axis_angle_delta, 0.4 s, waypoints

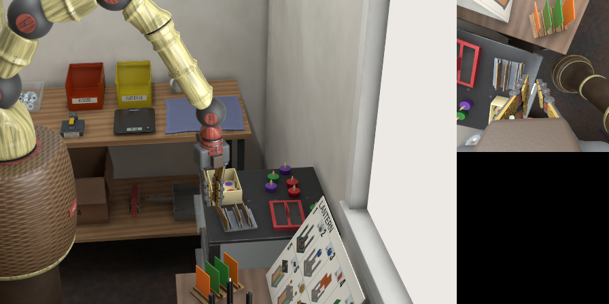R 598 73 107, 0 0 -100, -84 -55 0, 18. Camera 864 -1671 1255, -11 86 -49, 99 12 0

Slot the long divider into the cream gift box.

position: 1.9 4.8 -2.6; rotation: 0.05 -0.03 -1.00 9.3
